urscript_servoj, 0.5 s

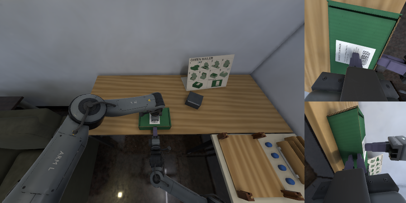R joints 1 10 -66 90 62 -14 -79, 458 -20 57, 97 2 -24, 24 1 97, 14. L joints 90 -2 -120 69 -59 2 76, 545 -17 91, 15 0 -99, -99 -3 -15, 0. Torso joints 458. Base. Head 0 57. Camera 230 0 798, 54 0 -84, 0 -100 0
servoj([0.0185, 0.1739, -1.1435, 1.5630, 1.0762, -0.2509, -1.3868]) # right
rq_move(217) # right
servoj([1.5626, -0.0428, -2.0987, 1.1997, -1.0323, 0.0277, 1.3196]) # left
rq_move(255) # left
set_torso([0.458])
set_base([0.000, 0.000, 0.0000])
set_head([0.0014, 1.0004])

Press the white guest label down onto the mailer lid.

servoj([0.0216, 0.1734, -1.1411, 1.5622, 1.0738, -0.2538, -1.3869]) # right
rq_move(216) # right
servoj([1.5854, 0.0061, -2.0524, 1.3711, -1.0789, -0.0341, 1.4126]) # left
set_base([0.000, 0.000, -0.0001])
set_head([0.0036, 0.9993])
